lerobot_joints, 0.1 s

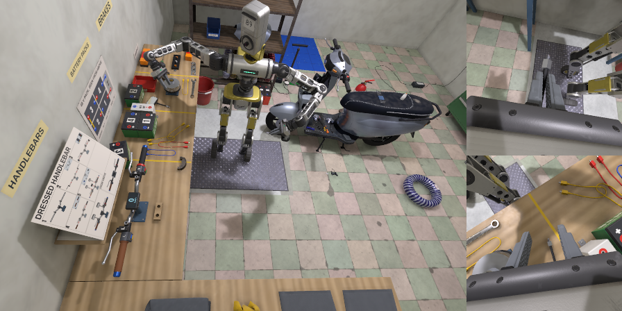R joints 98 134 -94 93 -60 99 -111, 121 -547 209, 28 51 -81, 94 -32 12, 45. L joints 30 74 -49 111 -66 59 -74, 356 219 108, 0 -71 -71, -100 0 0, 8. Torso joints 463. Base. Camera 1404 -158 1353, -55 7 -83, -5 99 12
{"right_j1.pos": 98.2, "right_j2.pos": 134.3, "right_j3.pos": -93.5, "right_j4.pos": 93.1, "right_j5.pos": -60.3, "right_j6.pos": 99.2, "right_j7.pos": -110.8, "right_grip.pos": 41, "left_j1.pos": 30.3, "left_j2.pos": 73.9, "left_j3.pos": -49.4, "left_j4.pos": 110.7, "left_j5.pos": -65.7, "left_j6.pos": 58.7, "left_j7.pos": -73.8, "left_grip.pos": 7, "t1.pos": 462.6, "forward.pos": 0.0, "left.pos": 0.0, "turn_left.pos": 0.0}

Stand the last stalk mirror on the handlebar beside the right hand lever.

{"right_j1.pos": 99.3, "right_j2.pos": 128.6, "right_j3.pos": -102.1, "right_j4.pos": 82.2, "right_j5.pos": -62.9, "right_j6.pos": 97.6, "right_j7.pos": -119.5, "right_grip.pos": 37, "left_j1.pos": 30.5, "left_j2.pos": 74.0, "left_j3.pos": -49.3, "left_j4.pos": 110.8, "left_j5.pos": -65.9, "left_j6.pos": 58.9, "left_j7.pos": -73.5, "left_grip.pos": 0, "t1.pos": 462.3, "forward.pos": 0.1, "left.pos": 0.0, "turn_left.pos": 0.0}
